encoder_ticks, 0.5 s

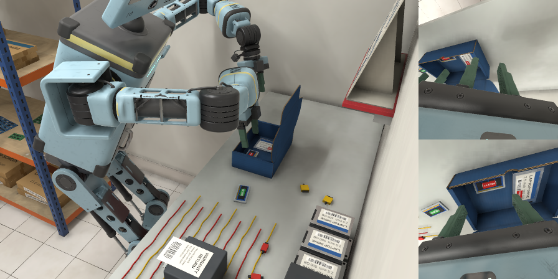R joints 119 8 -102 97 80 -81 110, 470 17 96, 20 -6 -98, 33 94 0, 85. L joints 143 60 -123 119 95 -56 5, 483 249 157, 23 -26 -94, 76 65 1, 36. Torso joints 418. Base. Camera 477 -1034 806, -11 82 -57, 99 14 -1
3400,2139,882,3156,2963,1122,3302,85,3669,2728,651,3398,3131,1412,2110,36,418,0,0,2048

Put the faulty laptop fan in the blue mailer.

3443,2358,877,3380,2959,1112,3300,85,3668,2727,650,3398,3130,1413,2111,36,419,0,0,2048
